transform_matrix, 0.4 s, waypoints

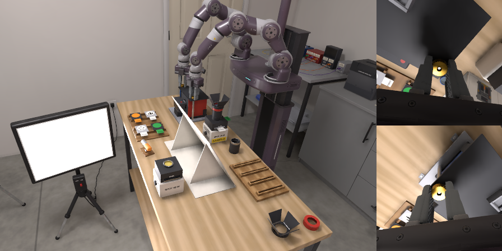R 452 -187 171, -1 -1 -100, -80 60 0, 23. L 450 -9 166, 0 0 -100, -41 91 0, 25. Base. Camera 995 1234 810, -33 -78 -53, -93 36 4
right matrix: -0.598 -0.802 -0.006 0.452 -0.801 0.598 -0.013 -0.187 0.014 -0.003 -1.000 0.171; gripper: 0.023
left matrix: -0.910 -0.414 0.002 0.450 -0.414 0.910 -0.003 -0.009 0.000 -0.003 -1.000 0.166; gripper: 0.025
base: 0.000 0.000 0.000

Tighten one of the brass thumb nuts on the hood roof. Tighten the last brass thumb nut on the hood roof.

right matrix: -1.000 -0.024 -0.004 0.451 -0.024 1.000 -0.017 -0.187 0.005 -0.017 -1.000 0.171; gripper: 0.000
left matrix: -0.889 0.458 -0.002 0.449 0.458 0.889 -0.002 -0.009 0.001 -0.003 -1.000 0.166; gripper: 0.000
